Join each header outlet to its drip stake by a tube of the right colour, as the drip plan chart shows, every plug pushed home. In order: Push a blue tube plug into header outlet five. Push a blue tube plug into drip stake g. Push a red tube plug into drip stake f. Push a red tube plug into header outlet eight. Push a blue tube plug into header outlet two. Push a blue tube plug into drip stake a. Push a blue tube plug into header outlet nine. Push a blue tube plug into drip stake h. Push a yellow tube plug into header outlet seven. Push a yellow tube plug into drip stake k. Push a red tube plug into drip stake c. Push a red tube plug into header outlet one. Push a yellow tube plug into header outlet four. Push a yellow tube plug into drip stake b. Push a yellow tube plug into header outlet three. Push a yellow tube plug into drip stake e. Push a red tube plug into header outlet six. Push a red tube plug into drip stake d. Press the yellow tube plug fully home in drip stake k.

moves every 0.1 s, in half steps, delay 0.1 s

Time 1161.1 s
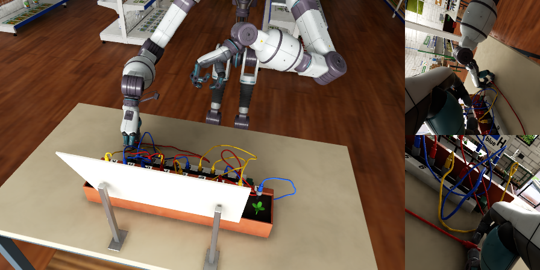C542 R435715477500600499483500401000t524543634i527573635m509554593e437675616 L507649490487577437598500480012t524465633i526419635m509446593e642647534

Rt501509495i501491496m500499496
Rt501514494i502487494
Rm500500496
Rm500500496
R500498503m500500496
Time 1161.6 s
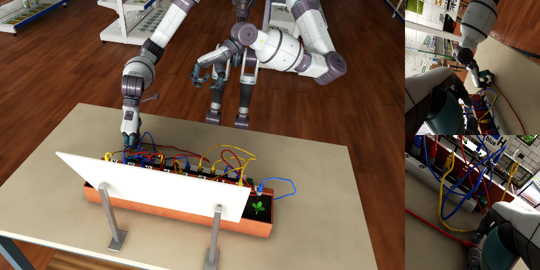C542 R435715477500600500483500401000t524545632i527571634m509554588e437675616 L507649490487576437598500480012t524465633i526419635m509446593e642647534

R502492507i502488494m500500496
R505482521t502512494m500500496 L494498503
R506474534 L487492507
R508468544500500494500m500500496 L476488516
R510464548498500487500 L467484521
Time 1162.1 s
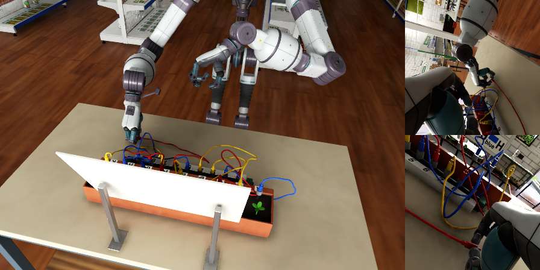C542 R436711483500600499483499401000t524545632i527571634m509554582e436675620 L506648491487576437598500480012t524465633i526419635m509446593e641647534

R510460542497500477500 L461482524
R508458532495500470500m500502498 L461482524
R506456525495500465500 L460480525
R508456524495500462500 L460482522
R508454524495500462500 L458480524
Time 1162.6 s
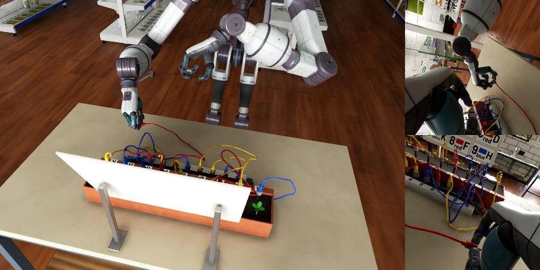C542 R440699492524597495483499402000t524545632i527571634m509556579e432676630 L495643497487576437598500480012t524465633i526419635m509446593e631646531

R508454524492500462500 L460480525
R509454520492500462500 L460478525
R510458518495500462500 L460482525
R512458514495500462500e520516505 L460480525
R514460511492500462500 L461480524
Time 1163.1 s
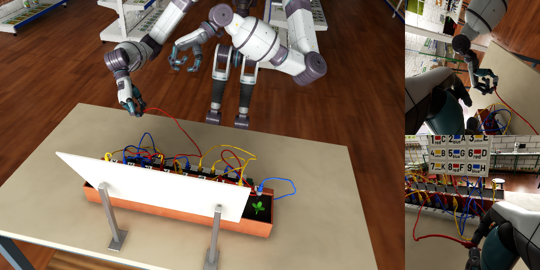C542 R443687498554583489482499402000t524545632i527571634m509556578e433677636 L484638504487577437598500480012t524465633i526419635m509446593e618645528

R516462510492500462500 L461480524
R516462510493500463500 L461482524
R516462510493500463500 L460482522
R519462509493500463500 L461482521
R519462509493500463500 L465492514
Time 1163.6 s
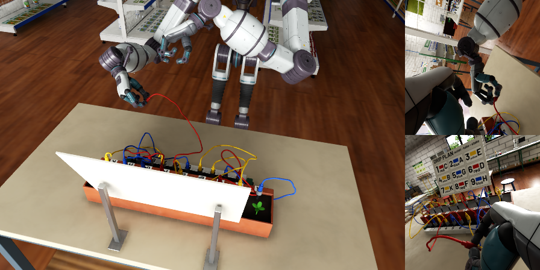C542 R449675500579560484481499402000t524545632i527571634m509556578e440682637 L473633510487577437598500480012t524465633i526419635m509446593e605642526

R519464509493500463500 L468502505
R519464509493500463500 L472512498
R519464507493500463500 L474516492
R520464508492500462500 L476520488
R520464508492500462500 L476520488
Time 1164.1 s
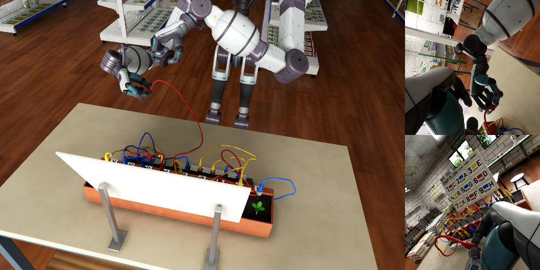C542 R455664502594530481480499402000t524545632i527571634m509556578e449688637 L465635510487577437598500480012t524465633i526419635m509446593e597642526

R520466508495500465500 L476520488
R519470507495500468500 L477520489
R514478505495500476500 L477520489
R510484504497500483500 L479518491
L486512492
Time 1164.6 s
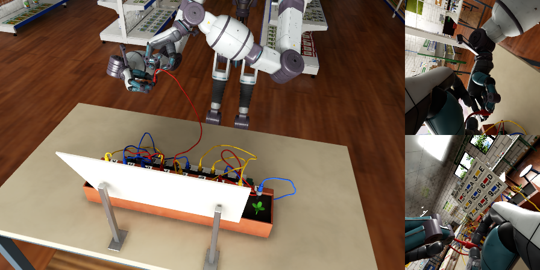C542 R459655504598502480480500402000t524545632i527571634m509556578e460693636 L459640507487577437598500480012t524465633i526419635m509446593e593643527

L491508495
L494504497
hold
L500500500
hold
L501500499
L500508497497500506500
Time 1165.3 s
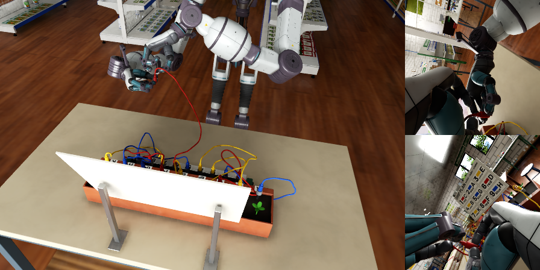C542 R460654504598500480480500402000t524545632i527571634m509556578e461693636 L457641506487577437598500480012t524465633i526419635m509446593e592644528

L498518493492502512500
L498530490488502519500
L497534489485502524500
L497532492485502522500
L497524494488502516500
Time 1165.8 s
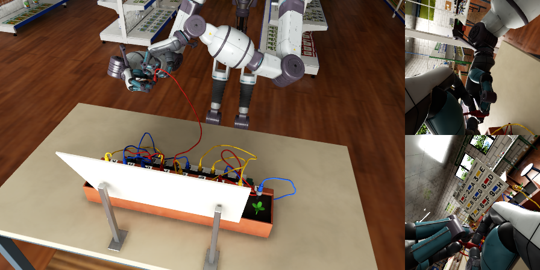C542 R460654504598500480480500402000t524545632i527571634m509556578e461693636 L456646503477569432597511479012t524465633i526419635m509446593e598652532

L499514499493502510500
hold
hold
hold
hold
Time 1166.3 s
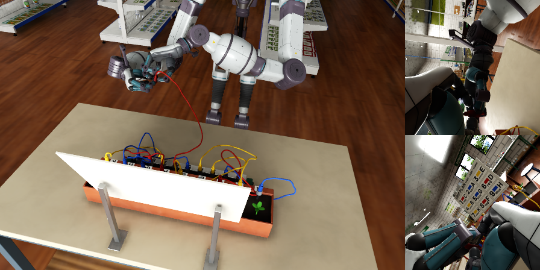C542 R460654504598500480480500402000t524545632i527571634m509556578e461693636 L456649503471564428596517477012t524465633i526419635m509446592e602657536

hold
hold
Li500501500
Lt500496500i500505500
hold
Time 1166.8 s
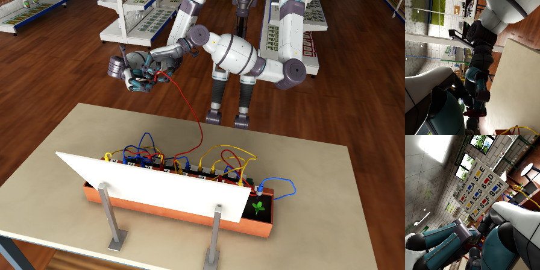C542 R460654504598500480480500402000t524545632i527571634m509556578e461693636 L456649503471563428596517477012t524465633i526419635m509446592e602657536

Li500505500
Lt500503500i501505500
Lt500503500i501505500
Li500505500
Li500505500
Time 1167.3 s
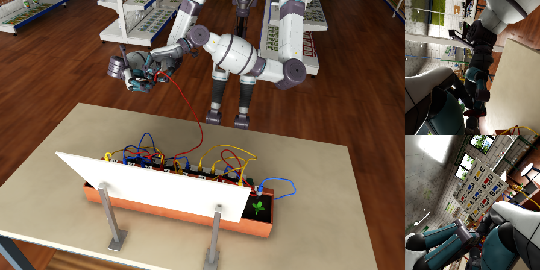C542 R460654504598500480480500402000t524545632i527571634m509556578e461693636 L456649503471563428596517477007t524464633i527426636m509446592e602657536

Li500505500
Li500505500
Lt500499500i500501499
Lt501494498i501505497m500500498
Lt501488496i502510494m500500496
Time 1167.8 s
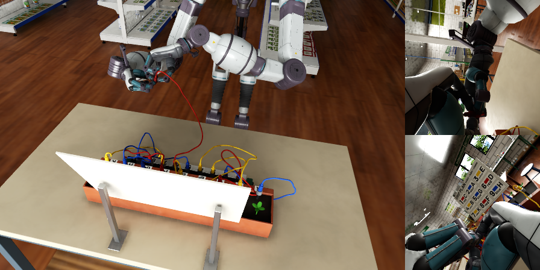C542 R460654504598500480480500402000t524545632i527571635m509556578e461693636 L456649503471563428596517477005t524464633i527432636m509446592e602657536

Lt502484494i503514492
Lt502485494i503514492m500500496
Lt502485494i503514492m500500496
hold
Lm500500496
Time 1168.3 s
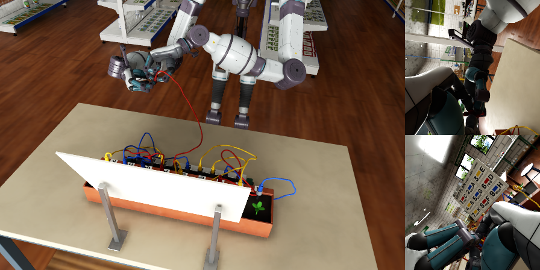C542 R460654504598500480480500402000t523545632i527571635m509556578e461693636 L456649503472564428596517477001t524460632i528434635m509445588e602657536

Lt502485494i503515492m500500496
hold
Lm500500496
hold
Lm500500496
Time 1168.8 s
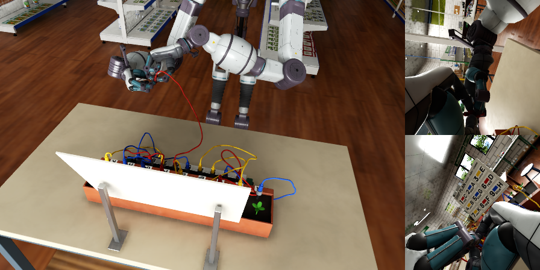C542 R460654504598500480480500402000t523545632i527571635m509556578e461693636 L456649503472564428596517477001t524460632i528434635m509444583e602657536

hold
hold
hold
hold
hold
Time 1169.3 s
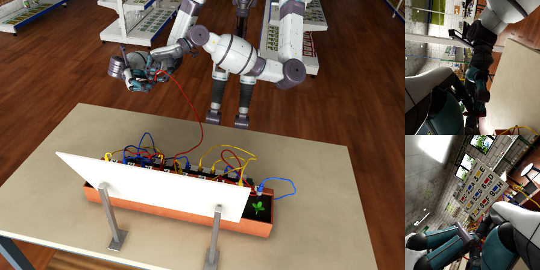C542 R460654504598500480480500402000t523545632i527571635m509556578e461693636 L456649503471564428596517477001t524460632i528434635m509444580e602657536

hold
hold
hold
Rt502508497i502492496
Rt500502499i500498499
Rt500499500i500501500
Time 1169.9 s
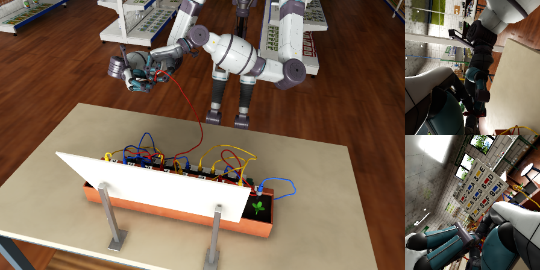C542 R460654504598500480480500402000t523545633i527571635m509556578e461693636 L456649503472564428596517477001t524460632i528434635m509444579e602657536

hold
Rt500499499
Ri500501499
Rt501496500i500504500
Rt501491501i499509500m500499505
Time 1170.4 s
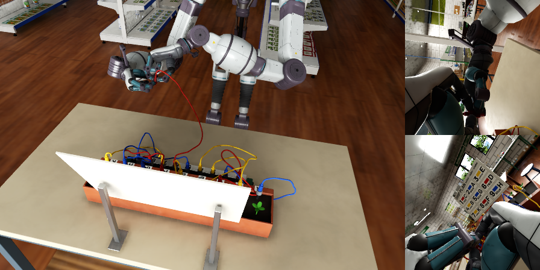C542 R460654504598500480480500402001t523543632i527573635m509556578e461693636 L456649503471564428596517477001t524460632i528434635m509444579e602657536

Rt502489502m500498509
Rt501495500m500499510
Rt500499500m500500508
Rm500500506
Rt500501500 L499498499
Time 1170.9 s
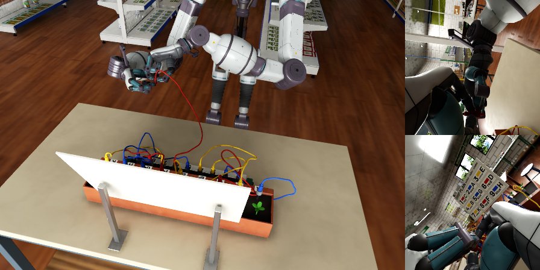C542 R460654504598500480480500402013t524535633i526582635m509554590e461693636 L456649503471564428596517477001t524460633i528434635m509444579e602657536

R496500502 L500492497
R489502503 L505484491500498500500
R480504503 L518474478501492499500
R476504505 L530470462503488500500
R470504505 L544468442506482500500
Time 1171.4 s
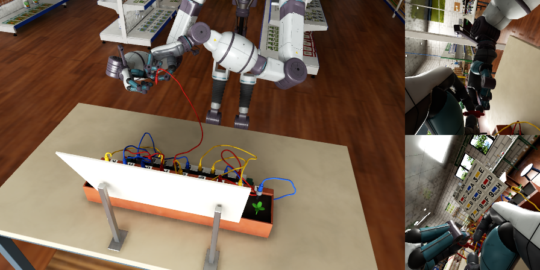C542 R457654505598500480480500402012t524535633i526582635m509554592e460693636 L458645499474564428597517480001t524460633i528434635m509444579e602655535

R469506506 L556470429506476500500
R466504504500498503500 L562468421504474498500
R463506504502496507500 L563472419506474497500
R459504502503492511500e461480485 L560478416506474497500
R460506498505492513500 L556490415504476498500
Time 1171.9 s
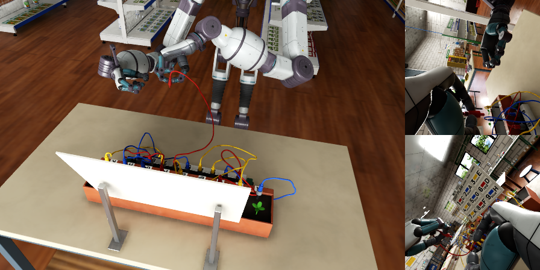C542 R448656506598503482482500402012t524535633i526582635m509554592e455690636 L474637480490568428599517502001t524460633i528434635m509444579e607651531

R473506488503492514500 L556502412506476500500
R488506478502492513500 L556508410506476500500
R503506465502494510500 L553512410504476498500
R513510457503496508500 L553514407504478498500
R522510454503496508500 L551516408504478498500
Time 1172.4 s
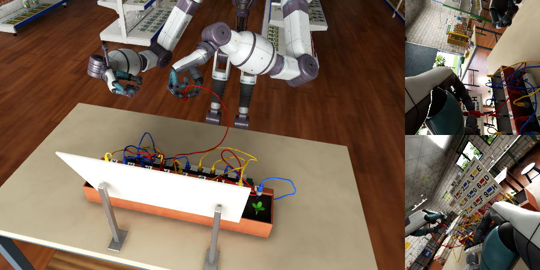C542 R444658501598514489489501401012t524535633i526582635m509554592e446685629 L490639456506572431596515525001t524460633i528434635m509444579e611648529

R523510453502496507500 L551518408503478500500e505484491
R523510453502496507500 L544524410503480500500
R521512451502496507500 L536532410503482500500
R520512453502498507500 L523546412501484499500
R520512453502498507500 L515554412501488499500
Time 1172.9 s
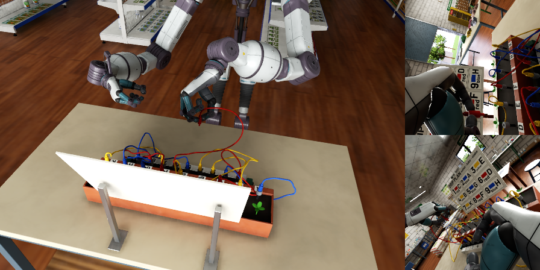C542 R450661488598520494493502400012t524535633i526582635m509554592e446681618 L502646431519575437590513543001t524460633i528434635m509444579e611644527

R521510451503496508500 L509558415501490499500
R521508451503496508500 L508560419500490500500
R523510453500496508500 L504556432500492500500
R523512456500496508500 L502550446
R523508453502498507500 L496540466499498501500
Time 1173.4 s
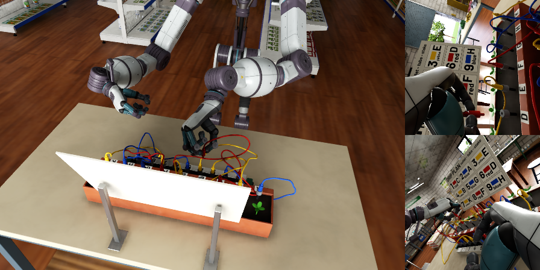C542 R456665476596526498498503400012t524535633i526582635m509554592e446676606 L505661410526576441585511551001t524460633i528434636m509444579e601642526

R523510453503498508500 L497538480
R522510454503496508500 L495536487
R520510453502496507500 L495534487
R520510456502498507500 L495532487
R519510460502498507500 L497528489
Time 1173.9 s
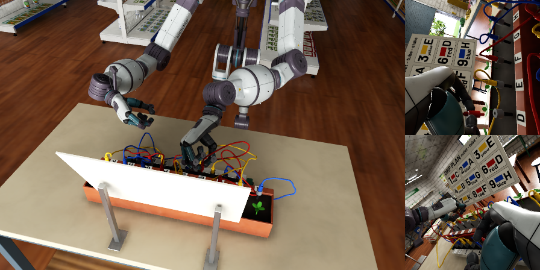C542 R461668463595532503501505400012t524535633i526582635m509554592e447670594 L505671405526576441585512552001t524460633i528434636m509444579e596642526

R513506471500498506500 L498518493
R508502483 L498510496
hold
hold
R500498500
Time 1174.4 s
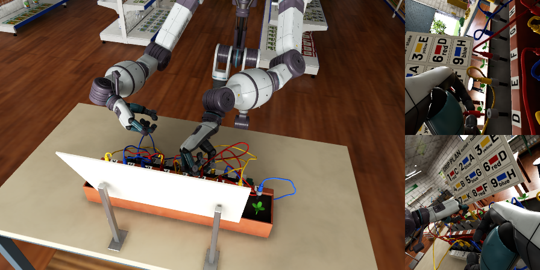C542 R464669458594535504502505400012t524535633i526582635m509554592e449667587 L504675403526576441585512552001t524460633i528434636m509444579e594642527

hold
hold
hold
hold
L497504500501500499500
L496508502504500496500
